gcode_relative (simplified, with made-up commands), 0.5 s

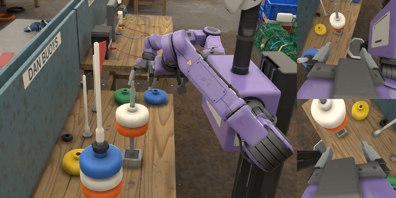R 387 -299 297, 32 51 -80, 84 -54 0, 94. L 353 161 546, -2 -63 -78, -100 3 0, 94. Base. Camera 541 1134 1027, -12 -87 -48, -99 12 3

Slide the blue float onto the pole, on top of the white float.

T1 G91 G1 X-37.9 Y-99.9 Z-53.4 A-2.5 B1.7 C-12.9 S94.0
